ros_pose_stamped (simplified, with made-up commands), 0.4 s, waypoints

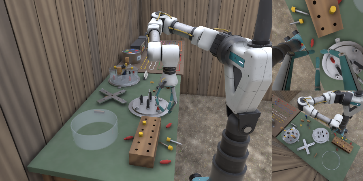R 319 -116 77, 0 -1 -100, 44 -90 1, 25, tips 0 -19 199, 16 10 199, -16 9 199. Base. Camera 489 738 625, -2 -89 -45, -100 3 -2
pose: {position: {x: 0.3188, y: -0.1165, z: 0.0775}, orientation: {x: 0.975, y: 0.224, z: 0.001, w: 0.003}}
gripper: {position: 0.0248}
thumb: {thumb_x: 0.0000, thumb_y: -0.0192, thumb_z: 0.1993}
index: {index_x: 0.0161, index_y: 0.0096, index_z: 0.1994}
middle: {middle_x: -0.0159, middle_y: 0.0092, middle_z: 0.1993}
base: {forward: 0.0000, left: 0.0000, turn_left: 0.000}

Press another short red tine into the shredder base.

pose: {position: {x: 0.3051, y: -0.0853, z: 0.0488}, orientation: {x: 0.989, y: 0.147, z: 0.000, w: -0.001}}
thumb: {thumb_x: 0.0000, thumb_y: -0.0191, thumb_z: 0.1993}
index: {index_x: 0.0164, index_y: 0.0097, index_z: 0.1995}
middle: {middle_x: -0.0163, middle_y: 0.0093, middle_z: 0.1994}
base: {forward: 0.0000, left: -0.0001, turn_left: 0.000}
